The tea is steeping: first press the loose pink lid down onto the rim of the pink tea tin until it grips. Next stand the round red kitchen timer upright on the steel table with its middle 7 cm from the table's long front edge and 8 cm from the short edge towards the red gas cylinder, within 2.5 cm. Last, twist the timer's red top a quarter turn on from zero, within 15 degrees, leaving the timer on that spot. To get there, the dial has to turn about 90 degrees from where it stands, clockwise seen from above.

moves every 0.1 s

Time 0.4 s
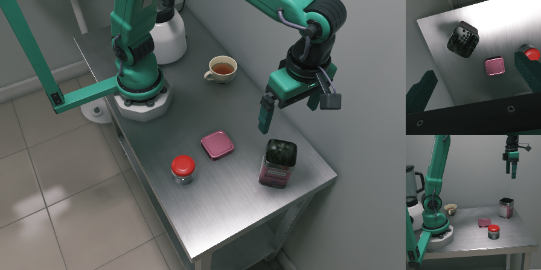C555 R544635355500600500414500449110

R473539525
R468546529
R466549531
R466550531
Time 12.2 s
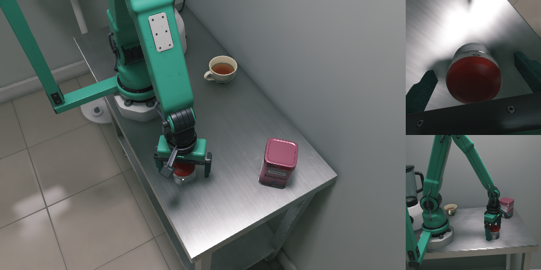C555 R491699359500600500400500509103

R500500500500500500460
R500500500500500500463
hold
hold
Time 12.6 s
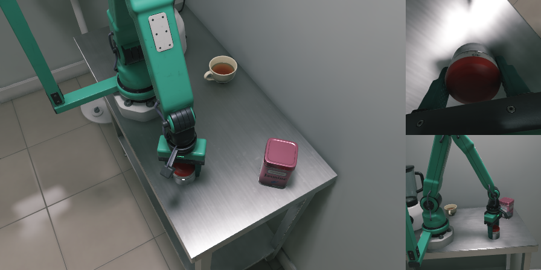C555 R491699359500600500400500509061

R500498500
R500488500
R500478500
R500479500
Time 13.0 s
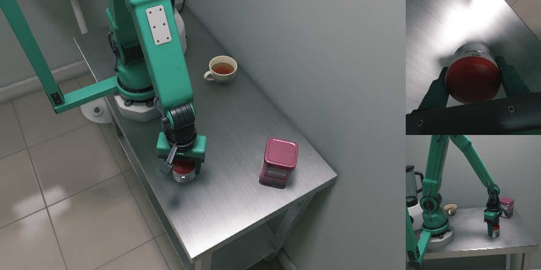C555 R491694359500600500400500509061

R500487500
hold
hold
hold
R504497490500498500500
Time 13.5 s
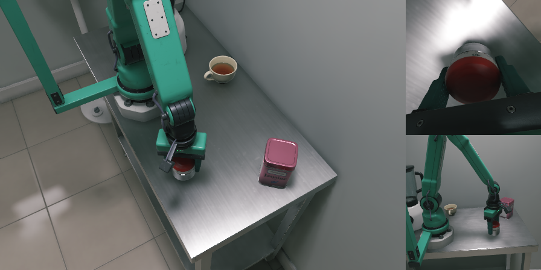C555 R491692359500600500400500509061

R509495479500497500500
R514494465500496500500
R517493456500495500500
R520494449500494500500
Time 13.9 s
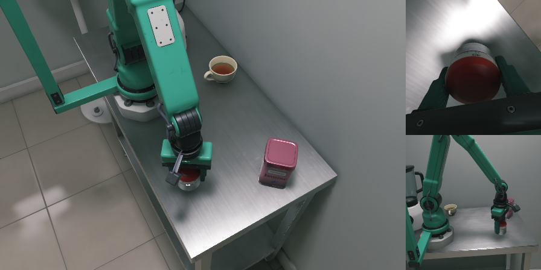C555 R495691349500600500400500505061

R521497447500493500500
R519507453500494500500
R515516463500495500500
R509521477
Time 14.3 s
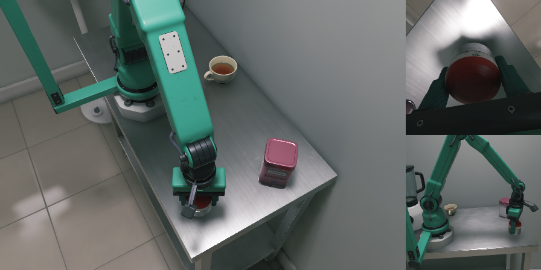C555 R502692333500600501400500498061

R505521489499498500500
R502516497
R501511500500499500518
R500505500
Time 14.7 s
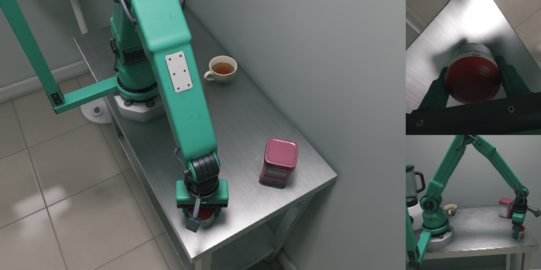C555 R503698330500600500400500496061

R500502500500500500500
hold
R500499500
R500489500
R500479500
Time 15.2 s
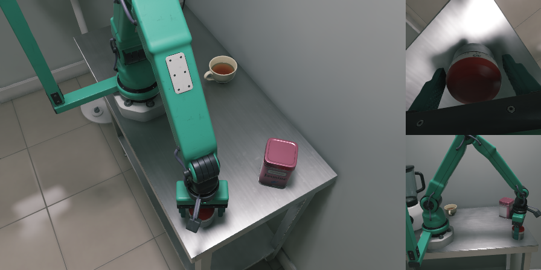C555 R504698330500600500400500496079

R500480500
hold
hold
hold
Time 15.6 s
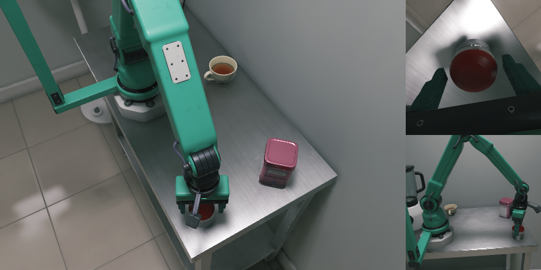C555 R503693330500600500400500496079

hold
R500500500500500500488
R501500500500500500466
hold
hold
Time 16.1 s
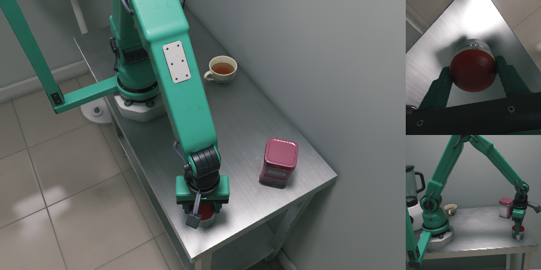C555 R504693330500600500400500496060

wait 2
R500503501
R499506502500502500500
R499507502500514500500
R499507502500528500500
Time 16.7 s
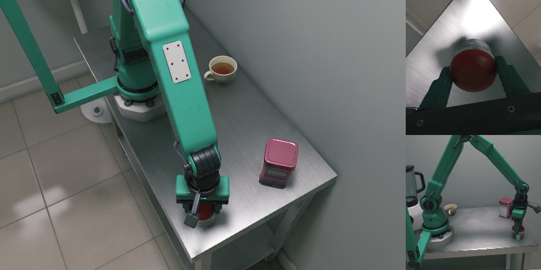C555 R504693330500600500400500500060

R499507502500543500500
R499507502500554500500
R499507502500560500500
R499507502500562500500
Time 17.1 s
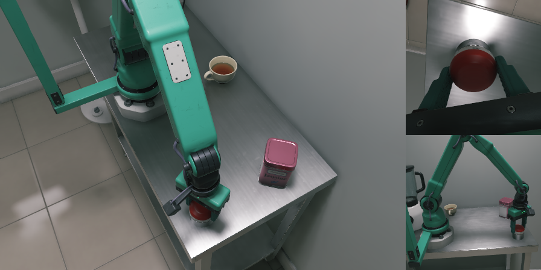C555 R504693330500600500421500561060

R500507502500562500500
R500507502500562500500
R500507502500556500500
R500507502500548500500
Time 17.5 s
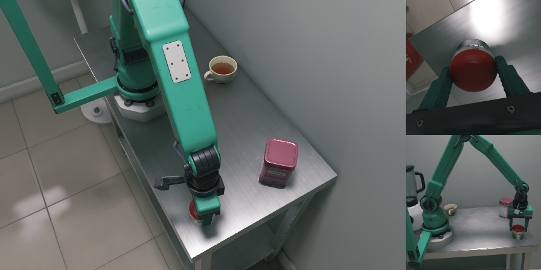C555 R504693330500600500478500598060

R500507502500533500500
R500507502500518500500
hold
hold
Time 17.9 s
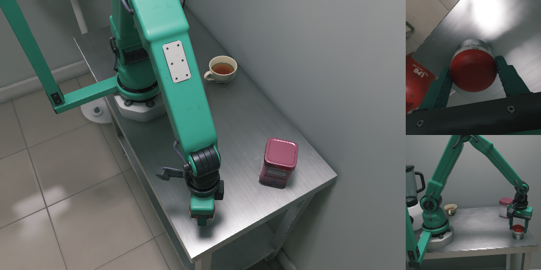C555 R504693331500600500500500600060

hold
R500504501
R500501500500500500526
R500500500
hold
